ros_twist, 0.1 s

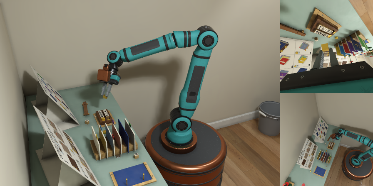R 560 -83 153, 51 45 -73, -67 74 -2, 19. Camera 983 1247 960, -38 -78 -50, -90 44 -1

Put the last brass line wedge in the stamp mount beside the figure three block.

twist: {linear: {x: 0.028, y: 0.140, z: -0.087}, angular: {x: 0.05, y: -0.03, z: 1.43}}
gripper: {position: 0.000}
